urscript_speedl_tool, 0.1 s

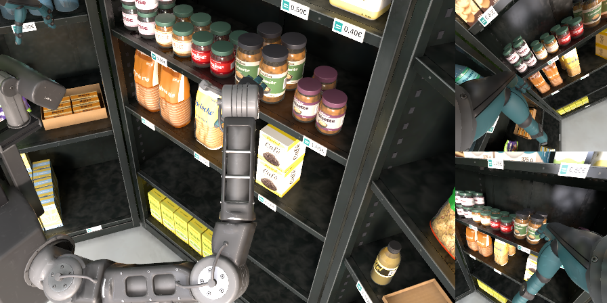R 26 727 903, -28 88 40, 54 -20 82, 96, tips 15 -28 114, 21 122 114, 4 124 114, -13 125 110. L -554 711 1213, 0 100 0, -60 0 -80, 96, tips 15 12 123, 21 -106 124, 4 -106 125, -13 -107 122. Camera 2148, 1 70 71, 100 -1 0

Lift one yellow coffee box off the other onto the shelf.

speedl(in_tool([-0.142, -0.037, 0.143, -0.36, 0.67, -0.11]), a=5) # right
rq_move(0) # right
set_thumb([0.000, 0.000, 0.000]) # right
set_index([0.000, 0.000, 0.000]) # right
set_middle([0.000, 0.000, 0.000]) # right
set_ring([0.000, 0.000, 0.000]) # right
speedl(in_tool([0.000, 0.000, 0.000, 0.00, 0.00, 0.00]), a=5) # left
rq_move(0) # left
set_thumb([0.000, 0.000, 0.000]) # left
set_index([0.000, 0.000, 0.000]) # left
set_middle([0.000, 0.000, 0.000]) # left
set_ring([0.000, 0.000, 0.000]) # left
